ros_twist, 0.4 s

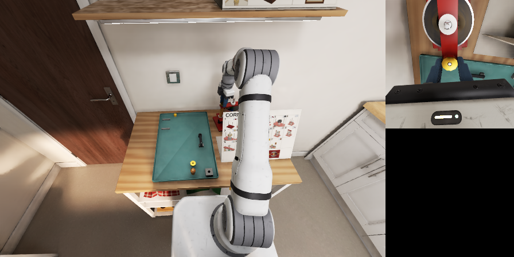R 692 -69 1057, 0 0 -100, -97 -25 0, 30. Base. Head -2 50. Camera 1 147 1637, 65 -2 -76, -4 -100 0

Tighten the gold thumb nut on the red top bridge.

twist: {linear: {x: -0.002, y: 0.001, z: -0.001}, angular: {x: 0.00, y: 0.00, z: -2.06}}
gripper: {position: 0.000}
cmd_vel: {linear: {x: 0.000, y: 0.000}, angular: {z: 0.000}}
head: {pan: 0.00, tilt: 0.00}
